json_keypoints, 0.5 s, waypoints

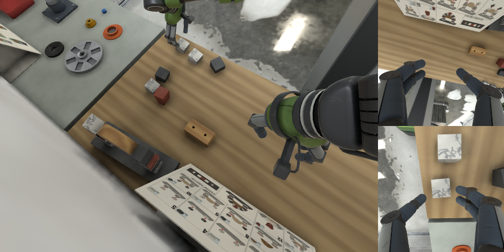R 278 -582 70, 0 0 -100, 99 13 0, 57, tips 0 -38 145, 12 36 146, -12 37 147. L 530 -33 321, -12 -1 -99, 20 -98 -1, 60, tips 0 39 145, 12 -38 146, -12 -38 147. Base. Camera 722 -28 739, -23 -36 -91, -66 74 -13
{"right": {"points": [278.0, -582.8, 189.5, 239.7, -587.6, 69.6, 316.2, -577.3, 69.5], "thumb": [0.0, -37.7, 144.9], "index": [11.5, 36.4, 146.3], "middle": [-11.5, 36.8, 146.6]}, "left": {"points": [543.8, -31.4, 440.2, 537.7, -71.8, 320.4, 521.9, 6.8, 321.5], "thumb": [0.0, 39.0, 145.1], "index": [11.5, -38.1, 146.5], "middle": [-11.5, -38.3, 146.9]}, "base": [0.0, 0.0, 0.000]}

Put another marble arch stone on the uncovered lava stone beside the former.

{"right": {"points": [279.4, -582.5, 149.6, 246.3, -586.7, 29.6, 312.3, -577.8, 29.6], "thumb": [0.0, -29.7, 144.9], "index": [11.5, 28.3, 146.3], "middle": [-11.5, 28.8, 146.6]}, "left": {"points": [543.8, -31.4, 440.2, 537.6, -71.7, 320.4, 521.9, 6.7, 321.6], "thumb": [0.0, 39.3, 145.1], "index": [11.5, -37.7, 146.4], "middle": [-11.5, -38.0, 146.8]}, "base": [-0.1, 0.1, 0.000]}
